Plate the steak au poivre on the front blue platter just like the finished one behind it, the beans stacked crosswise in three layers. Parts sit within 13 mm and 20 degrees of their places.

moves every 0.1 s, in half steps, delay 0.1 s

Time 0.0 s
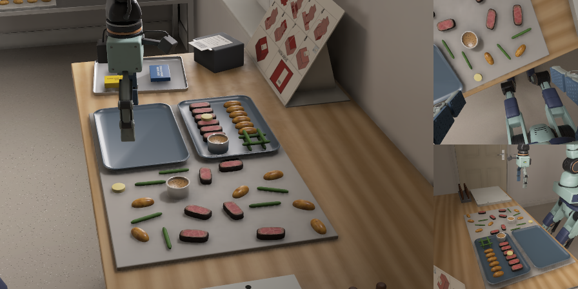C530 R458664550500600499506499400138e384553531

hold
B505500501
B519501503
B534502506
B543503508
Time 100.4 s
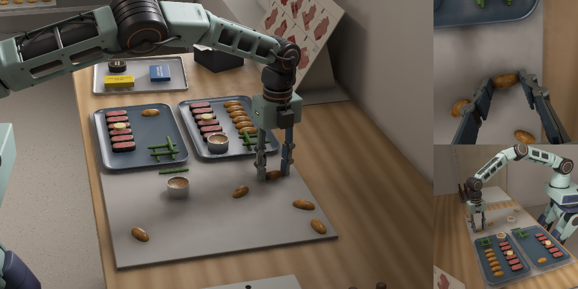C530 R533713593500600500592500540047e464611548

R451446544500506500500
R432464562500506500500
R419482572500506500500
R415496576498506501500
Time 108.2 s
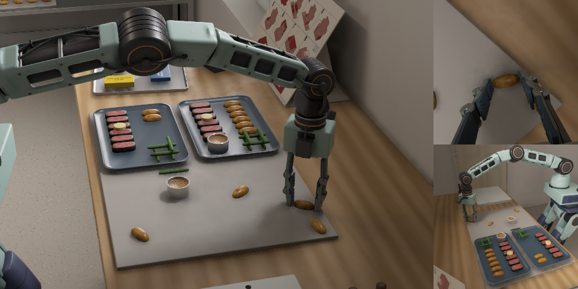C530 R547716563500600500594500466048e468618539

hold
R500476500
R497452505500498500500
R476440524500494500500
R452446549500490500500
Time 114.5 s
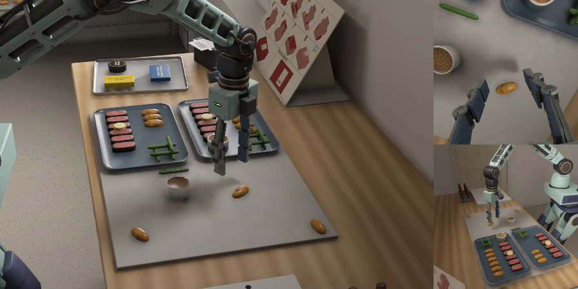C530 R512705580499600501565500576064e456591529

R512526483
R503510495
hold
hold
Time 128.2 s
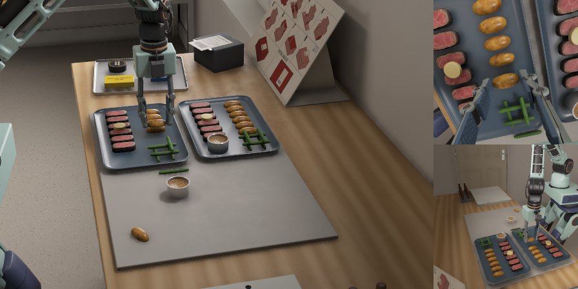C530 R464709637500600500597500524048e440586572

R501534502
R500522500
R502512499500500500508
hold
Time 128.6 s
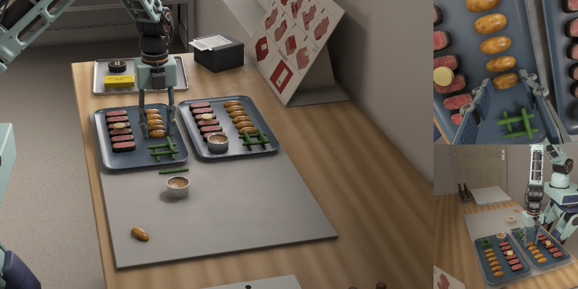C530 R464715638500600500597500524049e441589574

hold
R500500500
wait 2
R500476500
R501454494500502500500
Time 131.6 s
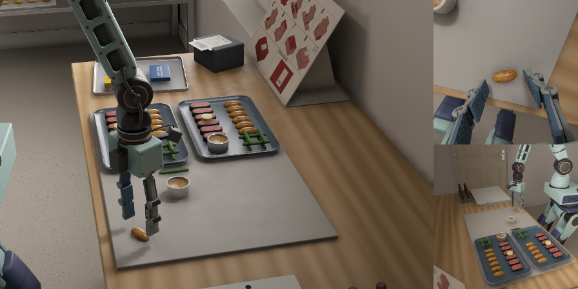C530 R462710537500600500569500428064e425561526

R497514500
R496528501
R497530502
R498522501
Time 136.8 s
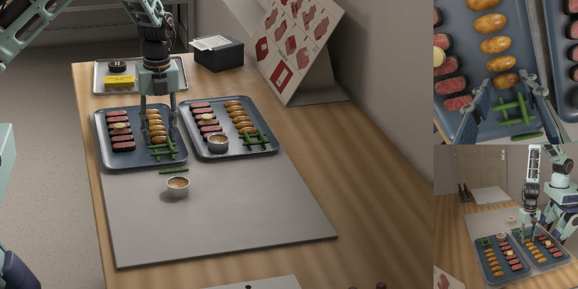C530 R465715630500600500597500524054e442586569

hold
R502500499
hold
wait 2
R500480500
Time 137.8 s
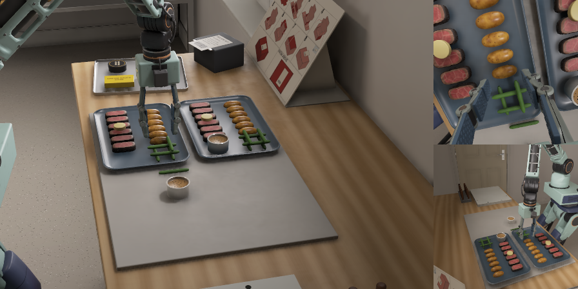C530 R467706625500600500597500525057e440580563

R524490409500496500500
R525498403498496501500
R527500402498496501500
R527500402500496500500
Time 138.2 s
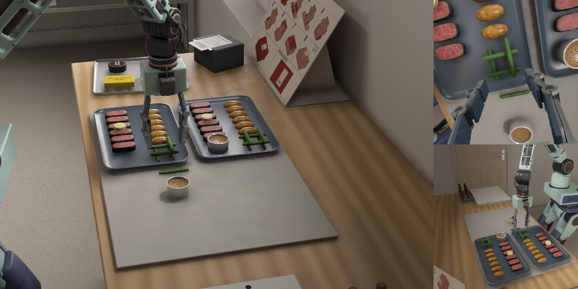C530 R472704604500600501596500528066e440574549

R525500403500496500500
R525500403500496500500
R525502403498496501500
R522504418497496500500
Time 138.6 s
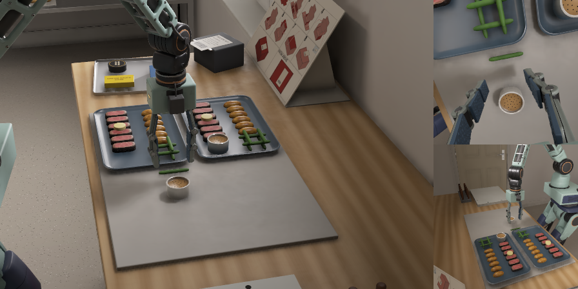C530 R477705583500600501595500531066e439571537

R517506438
R509504467
hold
R500500500
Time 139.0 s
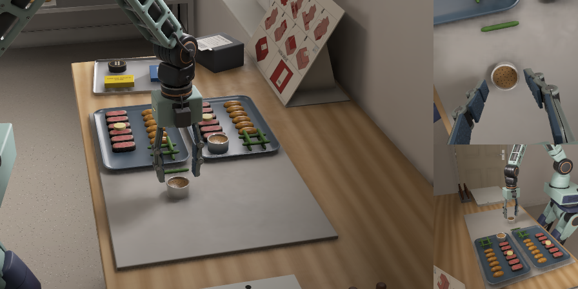C530 R480705575500600500595500532066e439571532

hold
R500502500
R498516501
R496528501
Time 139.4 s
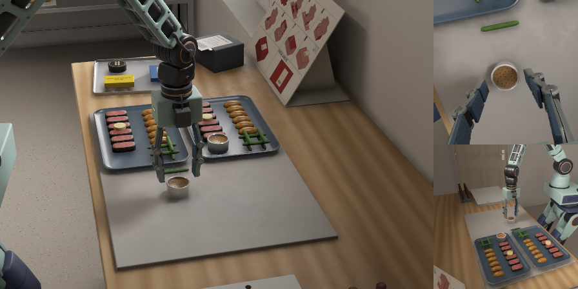C530 R479708575500600500595500532066e439571533

R497530500
R500524500
R500516500
R501508502
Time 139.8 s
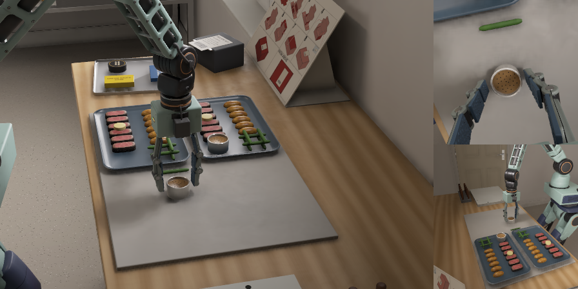C530 R479712575500600500595500532066e442574535

R500504500
hold
hold
R500500500500500500483
hold
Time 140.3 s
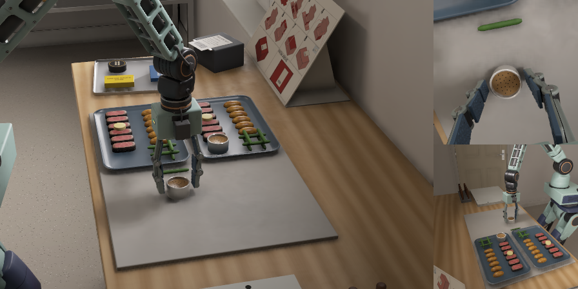C530 R479713575500600500595500532066e442574535

hold
hold
hold
hold
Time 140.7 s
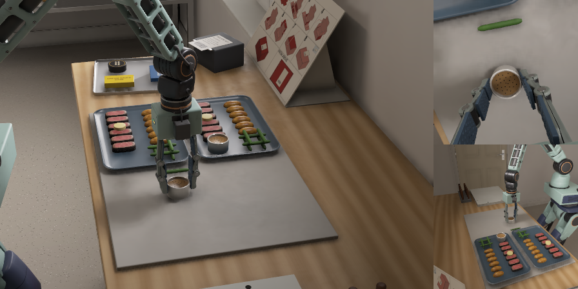C530 R479713575500600500595500532051e442574535

R498480501
R494462505
R476454524
R457462545
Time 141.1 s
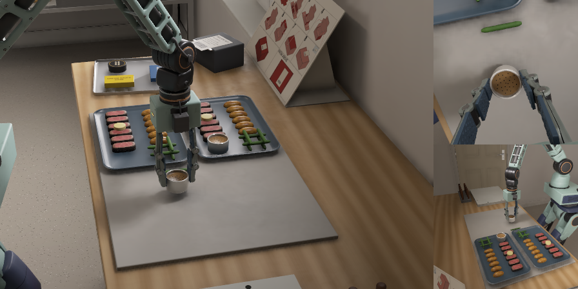C530 R477706577500600500595500532051e438571534

R440474563
R433488566
R431496571
R431498571e487498536
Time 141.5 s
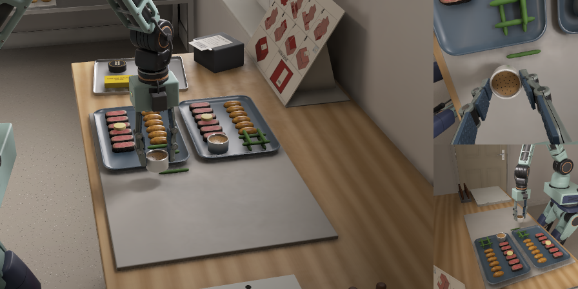C530 R463703591500600500595500532051e432567543

R431500568e487500536
R433502564
R442504556
R458506544
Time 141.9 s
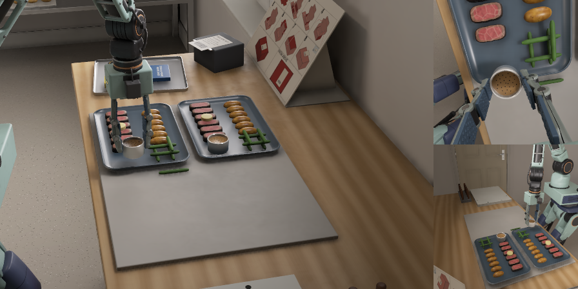C530 R449703605500600500595500532051e429567551

R477504523
hold
hold
R500500500
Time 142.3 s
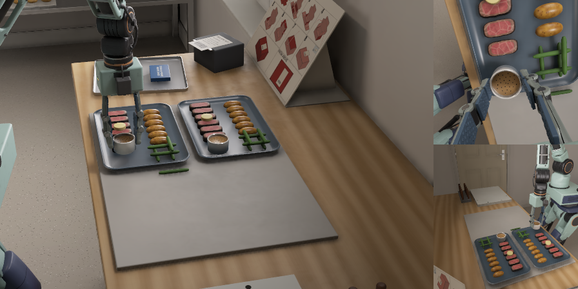C530 R447704608500600500595500532051e429568554

R500502500
R500514500
R502528499
R502530499
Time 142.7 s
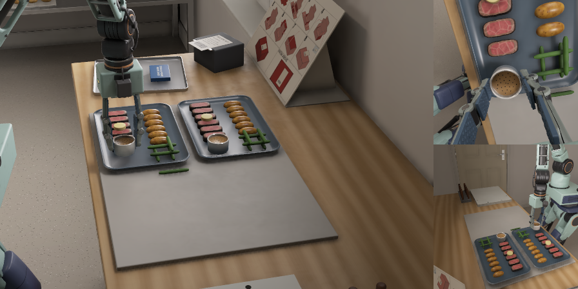C530 R447708608500600500595500532051e430569555

R502526499
R500516500
R500510500500498500510
hold
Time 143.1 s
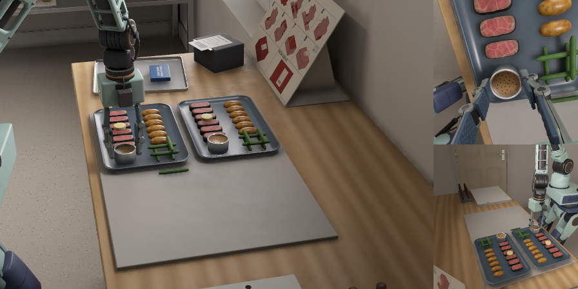C530 R447711608500600500595500532051e432571557

R500500500
hold
hold
hold
R500478500
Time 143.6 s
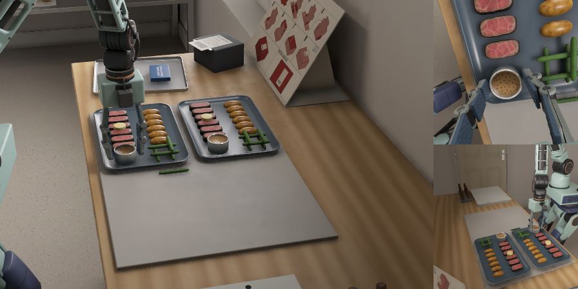C530 R447711608500600500595500533061e432571557

R506460501500502500464
R534460511500504500500
R567474523500506500500
R590490533501508502500
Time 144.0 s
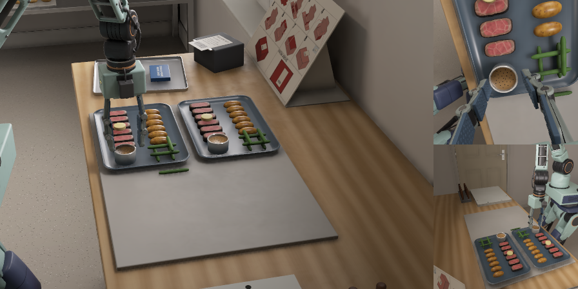C530 R452704609500600500595500531046e433570554

R595498532500508500500
R581504528500508500500
R563508524502506499500
R534506511
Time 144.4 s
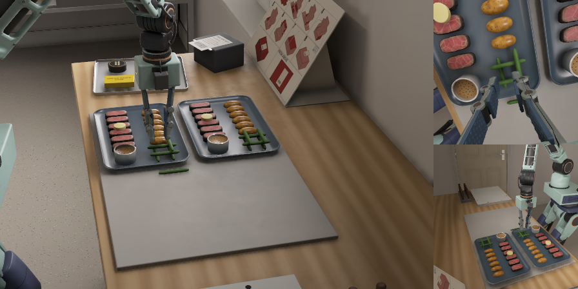C530 R470704616499600500597501525025e441578556

R511502504
hold
hold
R500512500499502498500
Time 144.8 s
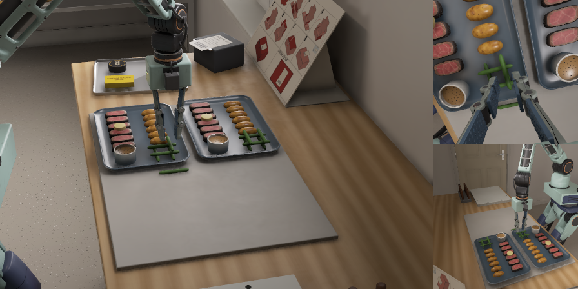C530 R473704617500600501597500525025e442579556

R500524500
R498526501
R500520500
R500514500
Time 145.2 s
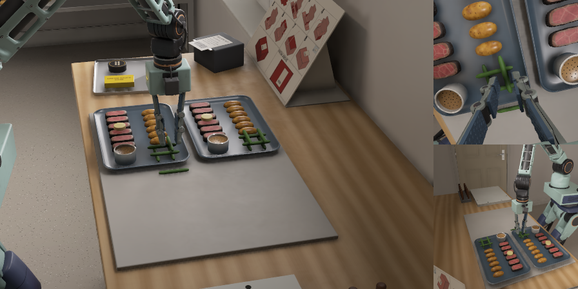C530 R473709617500600500597500524025e443581559

R500508500
hold
hold
R500500500500500500484
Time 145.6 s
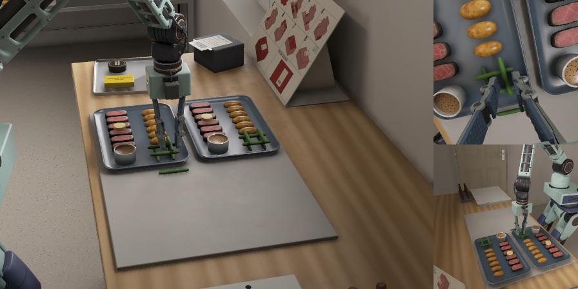C530 R473710617500600500597500524025e443582559

hold
hold
hold
hold
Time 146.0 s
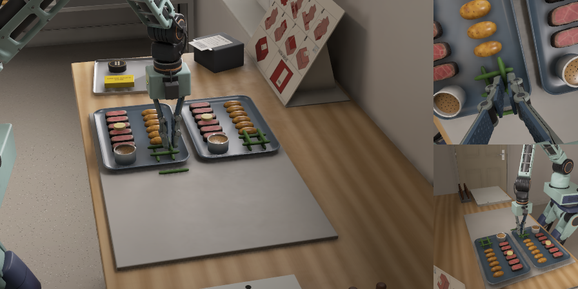C530 R473710617500600500597500524009e443582559

hold
R500494500
R502488499
R504490492
R506496485
R504502486
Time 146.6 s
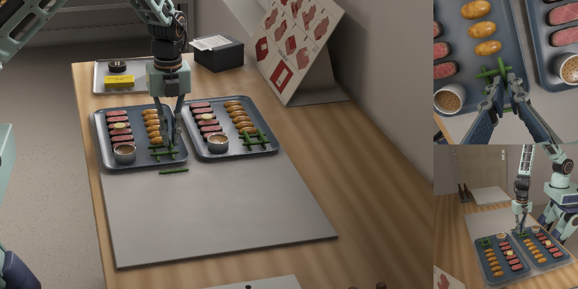C530 R473708616500600500597500524009e443581557

R504508492
R502510496
R500508500500500500509
hold
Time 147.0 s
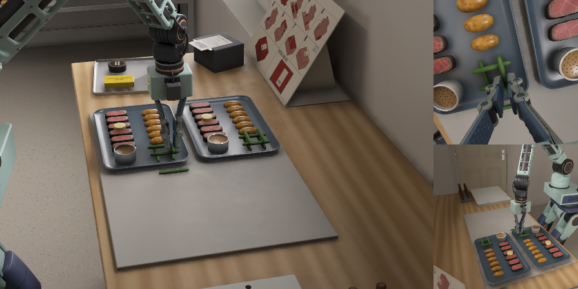C530 R474710614500600500597500524009e444581557

R500500500
hold
hold
hold
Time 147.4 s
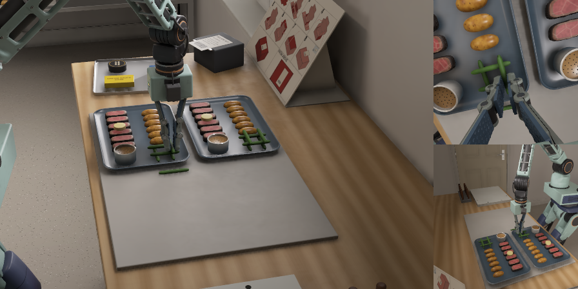C530 R474710614500600500597500524013e444581557

hold
hold
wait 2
R499484496
R502468486
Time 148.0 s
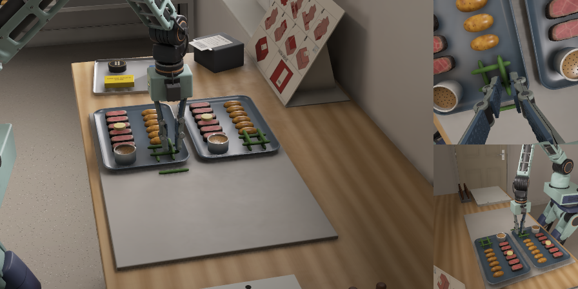C530 R474708613500600500597500524018e443580557

R506472457
R509486428500500500540
R508498424501500502540
R507504438500500500540
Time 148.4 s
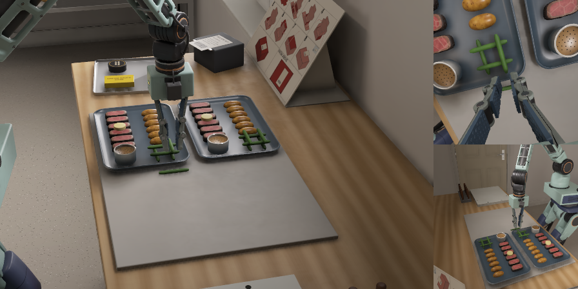C530 R475705601500600501597500524018e441575548

R504504466498500501540
R503502490498500501540
R500500500500500500540
R500500500500500500540
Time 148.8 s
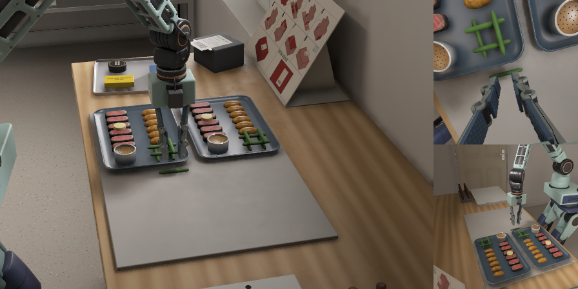C530 R476706597500600500597500524035e441574545

R500500500500500500540
R500500500500500500536
hold
hold
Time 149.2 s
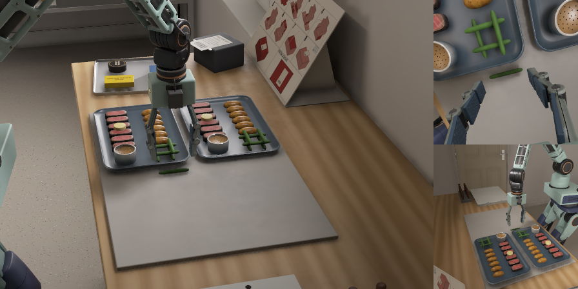C530 R476706597500600501597500524085e440574545

hold
R500526500
R500550500
R498552501
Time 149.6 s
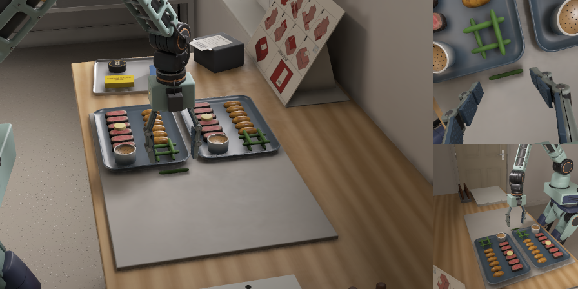C530 R476712597500600500597500524085e443577547

R500536500
R500520500499500498500
R499512498
R500504500
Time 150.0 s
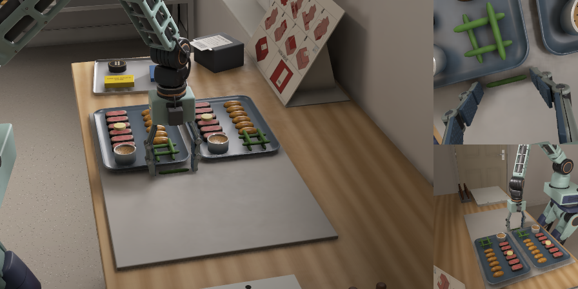C530 R475717597500600500597500524085e445580550

hold
R500500500500500500483
R500500500
hold
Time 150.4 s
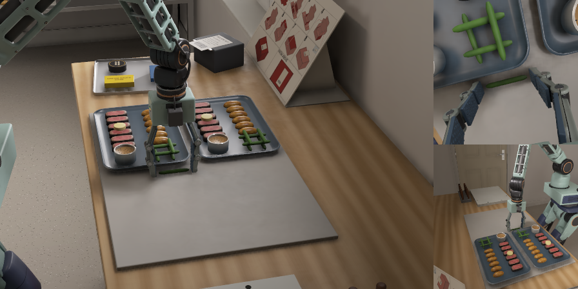C530 R476717597500600500597500524073e445580550

hold
hold
hold
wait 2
R500478500
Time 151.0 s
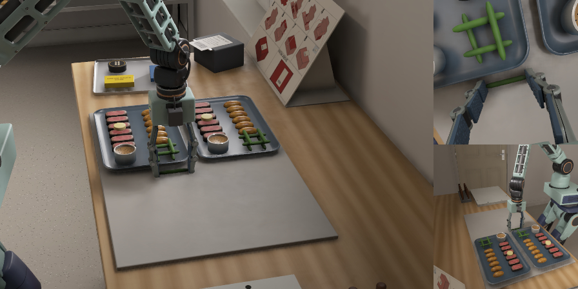C530 R476717597500600500597500524069e445580550

R500456500500502500500
R498448501500510500500
R498456501501518502500
R496468508501528502500
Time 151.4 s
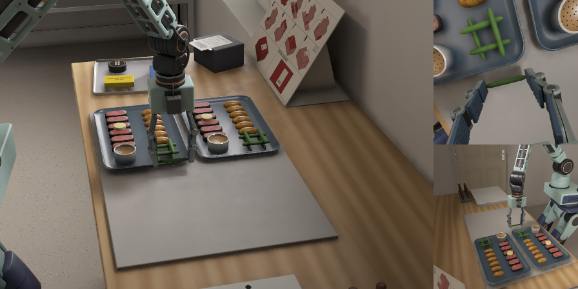C530 R475707597500600500599500517069e440574547

R493482511500534500500
R491492515498536501500
R491494515498536501500
R491496515500538500500
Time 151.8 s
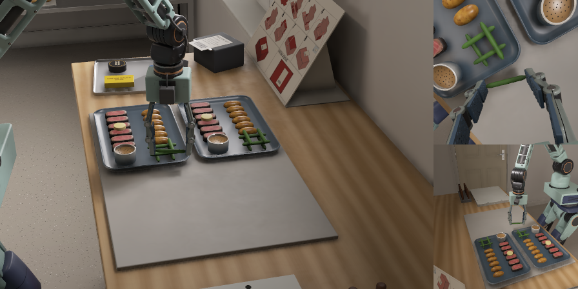C530 R474704600500600500600500490069e437573550

R491496515500538500500
R490498516500536500500
R492498516500536500500
R490498516500536500500
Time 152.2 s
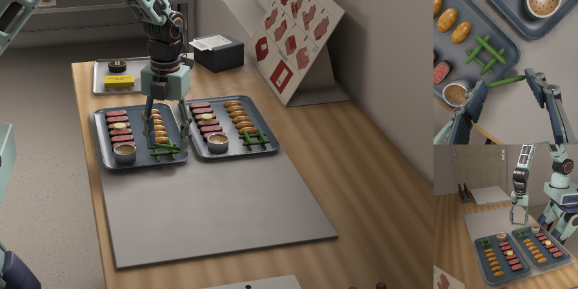C530 R472704603500600500593500463069e435572554

R491498515500536500500
R490500516500536500500
R491500515500536500500
R490500516500538500500
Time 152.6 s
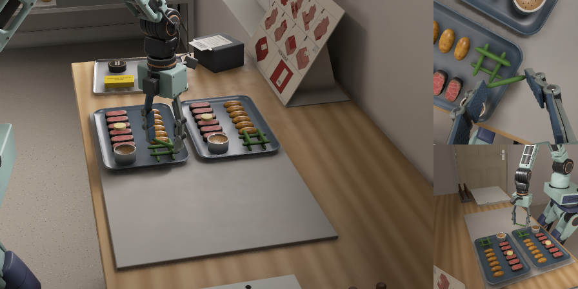C530 R469703607500600500579500439069e432571558

R490500516500538500500
R488502517500536500500
R490502513500536500500
R490500513500536500500
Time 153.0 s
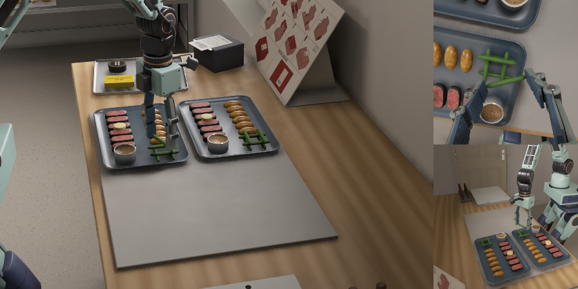C530 R467704610500600500556500417069e430571562

R490500516500536500500
R491502517500536500500
R491502515500536500500
R492504512500530500500
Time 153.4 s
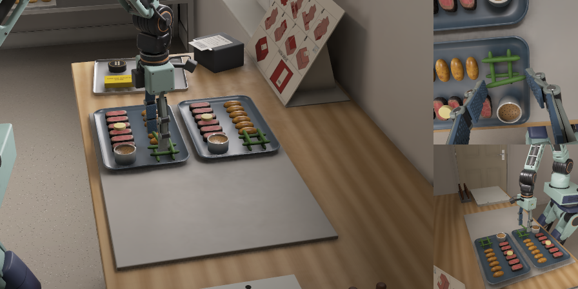C530 R465704613500600500534500406069e427571566

R495504509500524500500
R498502504500514500500
hold
R500500500
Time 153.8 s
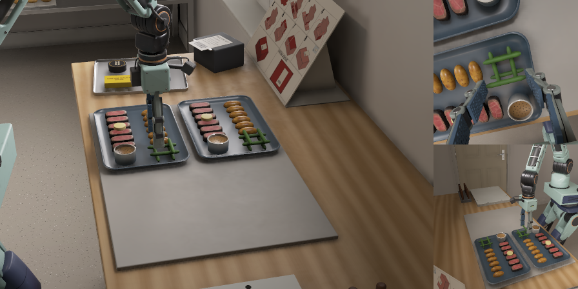C530 R464704614500600500524500403069e426571567

hold
R500502500
R499514498
R499526498e515512506
R499528498e515514506
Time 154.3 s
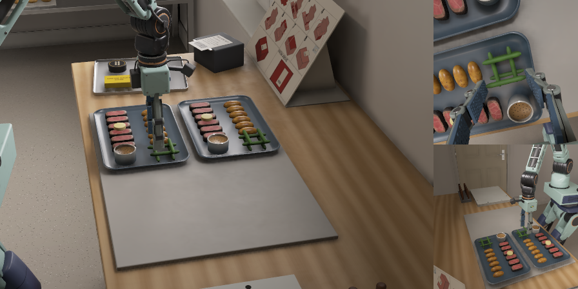C530 R464708614500600500524500403069e428573568

R500520500e509510505
R500514500
R500508500500500500509
R500504500
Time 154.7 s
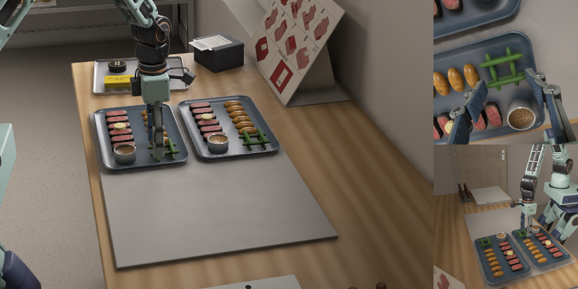C530 R464711614500600500524500403072e429575569

hold
hold
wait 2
R500480500
R500458500
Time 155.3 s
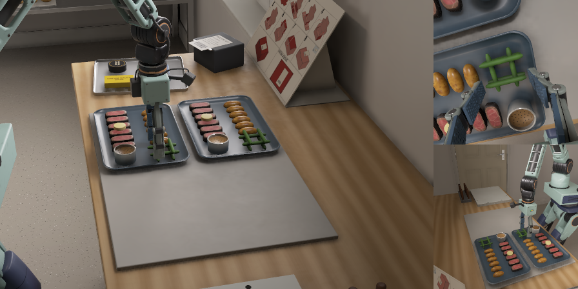C530 R464711614500600500524500403078e429574569

R500434500
R498418501500500500540
R495408504500500500540
R492404506500500500540
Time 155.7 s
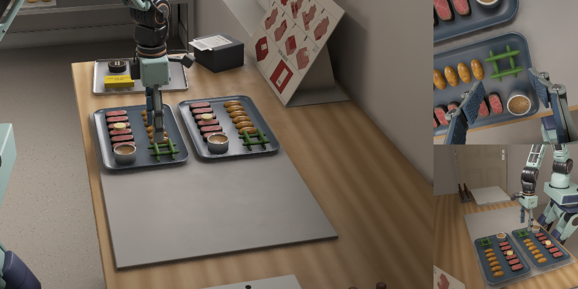C530 R464695614500600500524500403085e422566562

R482408517500500500540
R469424525498500501535
R461456534
R459484535
